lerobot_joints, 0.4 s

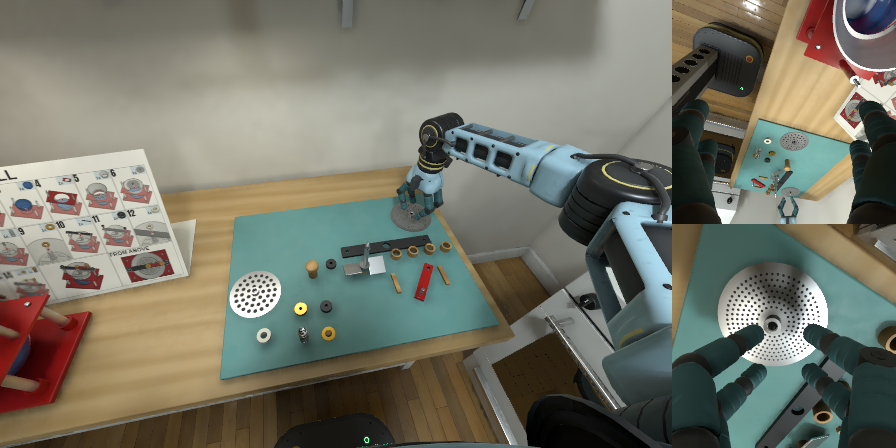R joints 86 40 -99 62 -87 79 -9, 585 -307 905, 0 1 -100, -87 -50 0, 29, tips 19 -23 131, 19 23 131, -19 23 131, -19 -23 131. L joints 93 116 -59 113 -63 116 28, 248 475 1161, 8 -22 -97, 93 36 0, 112, tips 19 66 131, 19 -66 131, -19 -66 131, -19 66 131. Torso joints 715. Base. Camera 130 -10 1412, 64 -11 -76, -16 -99 0
{"right_j1.pos": 86.0, "right_j2.pos": 40.4, "right_j3.pos": -98.5, "right_j4.pos": 61.6, "right_j5.pos": -86.8, "right_j6.pos": 78.7, "right_j7.pos": -9.1, "right_grip.pos": 26, "right_thumb_x.pos": 18.6, "right_thumb_y.pos": -22.8, "right_thumb_z.pos": 130.9, "right_index_x.pos": 18.6, "right_index_y.pos": 22.7, "right_index_z.pos": 131.0, "right_middle_x.pos": -18.6, "right_middle_y.pos": 23.0, "right_middle_z.pos": 130.9, "right_ring_x.pos": -18.6, "right_ring_y.pos": -23.1, "right_ring_z.pos": 131.1, "left_j1.pos": 93.1, "left_j2.pos": 116.2, "left_j3.pos": -59.1, "left_j4.pos": 112.8, "left_j5.pos": -62.7, "left_j6.pos": 115.6, "left_j7.pos": 28.0, "left_grip.pos": 100, "left_thumb_x.pos": 18.6, "left_thumb_y.pos": 66.1, "left_thumb_z.pos": 131.0, "left_index_x.pos": 18.6, "left_index_y.pos": -66.1, "left_index_z.pos": 131.0, "left_middle_x.pos": -18.6, "left_middle_y.pos": -66.1, "left_middle_z.pos": 131.0, "left_ring_x.pos": -18.6, "left_ring_y.pos": 66.1, "left_ring_z.pos": 131.0, "t1.pos": 715.3, "forward.pos": 0.0, "left.pos": 0.0, "turn_left.pos": 0.0}

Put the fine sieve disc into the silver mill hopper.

{"right_j1.pos": 86.0, "right_j2.pos": 40.4, "right_j3.pos": -98.5, "right_j4.pos": 61.6, "right_j5.pos": -86.8, "right_j6.pos": 78.7, "right_j7.pos": -9.1, "right_grip.pos": 26, "right_thumb_x.pos": 18.6, "right_thumb_y.pos": -22.9, "right_thumb_z.pos": 131.5, "right_index_x.pos": 18.6, "right_index_y.pos": 23.0, "right_index_z.pos": 131.1, "right_middle_x.pos": -18.6, "right_middle_y.pos": 23.3, "right_middle_z.pos": 130.9, "right_ring_x.pos": -18.6, "right_ring_y.pos": -23.4, "right_ring_z.pos": 131.2, "left_j1.pos": 93.1, "left_j2.pos": 116.2, "left_j3.pos": -59.2, "left_j4.pos": 112.7, "left_j5.pos": -62.8, "left_j6.pos": 115.6, "left_j7.pos": 28.0, "left_grip.pos": 100, "left_thumb_x.pos": 18.6, "left_thumb_y.pos": 66.1, "left_thumb_z.pos": 131.0, "left_index_x.pos": 18.6, "left_index_y.pos": -66.1, "left_index_z.pos": 131.0, "left_middle_x.pos": -18.6, "left_middle_y.pos": -66.1, "left_middle_z.pos": 131.0, "left_ring_x.pos": -18.6, "left_ring_y.pos": 66.1, "left_ring_z.pos": 131.0, "t1.pos": 715.3, "forward.pos": 0.0, "left.pos": 0.1, "turn_left.pos": 0.0}
